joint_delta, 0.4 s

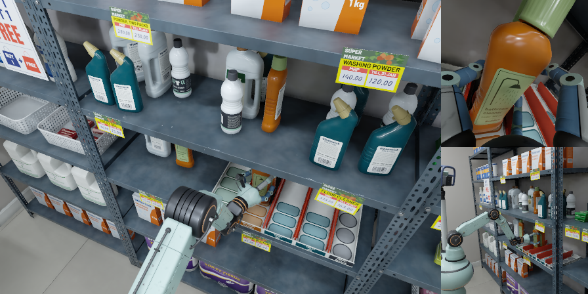R joints 2 55 94 16 -67 86, 759 -86 147, 96 -28 3, -28 -96 -5, 88, tips 0 -57 144, 40 28 147, -39 32 146. Torso joints 313. Base. Camera -43 -255 1071, 66 30 -69, 41 -91 0

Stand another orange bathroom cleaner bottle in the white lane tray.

R500498503500501501507t500503501i511506501m490506500 B500500500
